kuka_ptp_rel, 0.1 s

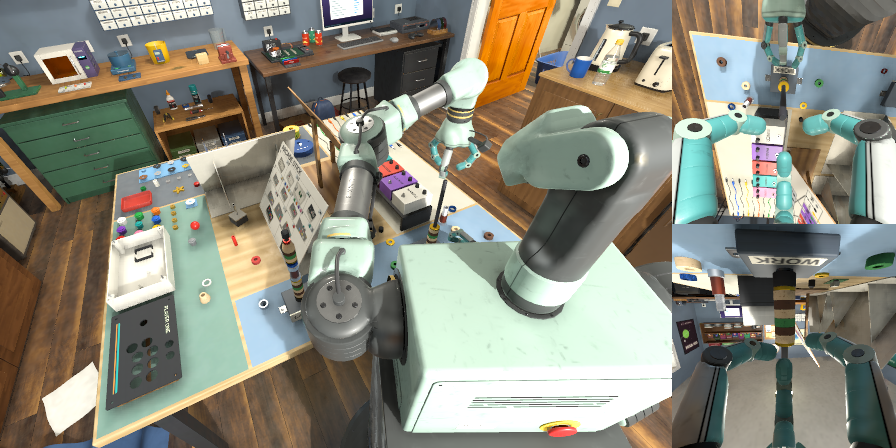R joints -5 22 -20 119 32 -29 -57, 492 -106 123, 85 50 -17, -37 79 49, 23, tips 0 -18 138, 31 18 147, -3 2 131. L joints 99 -4 -80 61 139 -128 82, 542 -73 346, 0 0 -100, -87 49 0, 45, tips 0 31 132, 26 -15 132, -26 -15 132. Torso joints 418. Base. Camera -177 199 857, 71 4 -70, 1 -100 -5

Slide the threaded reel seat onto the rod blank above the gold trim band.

R: GRIP(19.9)
R: SET_thumb({thumb_x 0.0, thumb_y 1.6, thumb_z 0.2})
R: SET_middle({middle_x -5.2, middle_y 2.4, middle_z 3.1})
L: GRIP(44.8)
